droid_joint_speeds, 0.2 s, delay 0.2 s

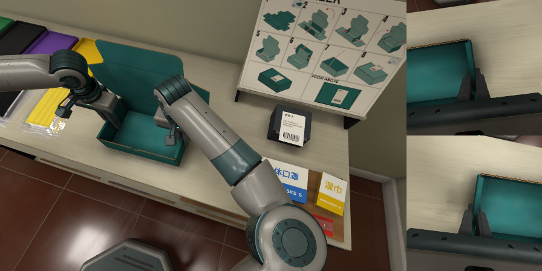R joints 93 26 -91 83 92 -91 55, 685 -136 32, 1 0 -100, -2 100 0, 9. L joints 104 23 -109 83 104 -79 57, 679 124 34, 1 1 -100, -2 100 1, 9. Torso joints 545. Base. Camera 446 -273 629, 42 12 -90, 29 -96 0

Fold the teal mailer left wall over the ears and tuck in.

[0.00, 0.02, 0.00, 0.06, -0.01, 0.01, 0.04, 0.65, 0.01, 0.03, 0.01, 0.08, -0.03, 0.01, 0.05, 0.65, 0.009, 0.000, 0.000, 0.00]
